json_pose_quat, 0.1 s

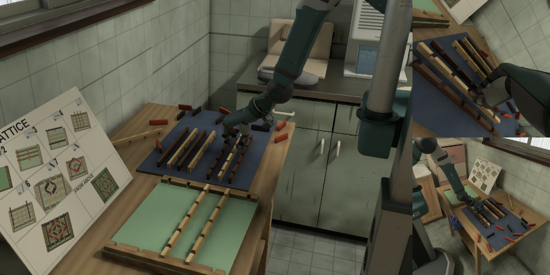R 138 548 50, 15 7 -99, -3 100 7, 4, tips 15 33 124, 16 61 126, 6 43 74. Base. Camera -990 247 662, 84 29 -45, 33 -94 1
{"arm": {"position": [0.138, 0.548, 0.050], "rotation": [0.077, -0.013, 0.996, 0.035], "gripper": 0.004, "thumb": [0.015, 0.033, 0.124], "index": [0.016, 0.061, 0.126], "middle": [0.006, 0.043, 0.074]}, "base": [0.000, 0.000, 0.000]}

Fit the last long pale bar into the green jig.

{"arm": {"position": [0.138, 0.548, 0.035], "rotation": [0.078, -0.013, 0.996, 0.036], "thumb": [0.016, 0.033, 0.124], "index": [0.015, 0.061, 0.126]}}
